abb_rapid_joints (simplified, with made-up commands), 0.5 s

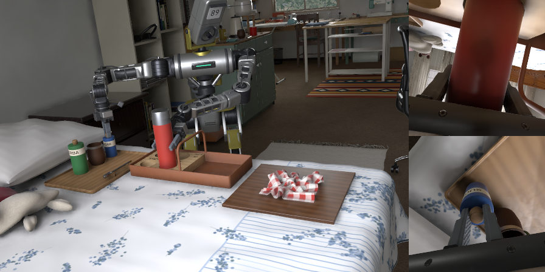R joints 100 100 -106 111 86 -85 69, 306 -479 112, 0 0 -100, 84 54 0, 20. L joints 67 -9 -85 59 6 -43 71, 614 -187 129, 82 -42 -40, 46 89 0, 70. Torso joints 228. Base. Camera 2135 25 641, -95 -3 -30, 0 99 -11
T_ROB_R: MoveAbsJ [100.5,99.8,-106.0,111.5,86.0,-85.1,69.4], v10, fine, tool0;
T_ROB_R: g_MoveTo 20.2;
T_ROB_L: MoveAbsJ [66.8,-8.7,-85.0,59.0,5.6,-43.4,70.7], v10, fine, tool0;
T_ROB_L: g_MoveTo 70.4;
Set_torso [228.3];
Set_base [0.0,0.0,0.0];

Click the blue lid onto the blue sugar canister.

T_ROB_R: MoveAbsJ [104.6,99.7,-97.8,111.6,90.1,-97.1,69.5], v150, fine, tool0;
T_ROB_R: g_MoveTo 0.0;
T_ROB_L: MoveAbsJ [64.2,-10.0,-87.0,54.6,1.3,-39.9,74.5], v60, fine, tool0;
T_ROB_L: g_MoveTo 60.1;
Set_base [-0.1,-0.1,0.0];
